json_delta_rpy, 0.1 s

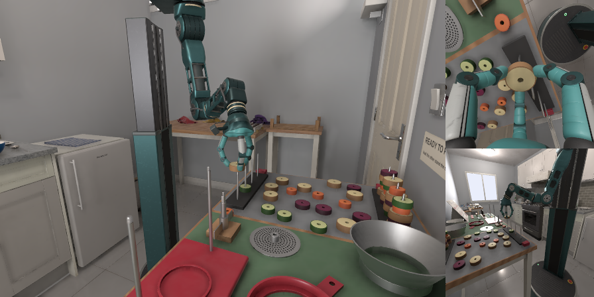R 290 -365 997, 0 0 -100, -24 97 0, 43, tips 0 -29 152, 28 16 152, -24 14 152. Base. Camera 306 -1088 1231, -8 97 -25, 100 8 -2

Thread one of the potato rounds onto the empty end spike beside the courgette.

{"arm": {"position": {"x": 0.2, "y": -0.1, "z": -4.5}, "grip": 0.19}}
